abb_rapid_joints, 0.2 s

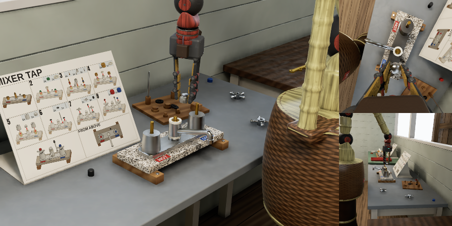R joints -33 2 36 110 -2 32 -88, 396 235 189, 0 -2 -100, 84 54 -1, 32. Torso joints 294. Base. Camera -809 1242 810, 72 -57 -40, -60 -80 4
MoveAbsJ [-33.2,2.0,36.4,109.8,-1.6,32.2,-88.0], vmax, fine, tool0;
g_MoveTo 31.5;
Set_torso [293.7];
Set_base [0.0,0.0,0.0];

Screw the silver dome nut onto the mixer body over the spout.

MoveAbsJ [-37.4,3.8,36.7,108.2,-0.2,31.4,-85.1], vmax, fine, tool0;
g_MoveTo 0.3;
Set_base [0.0,0.2,0.0];
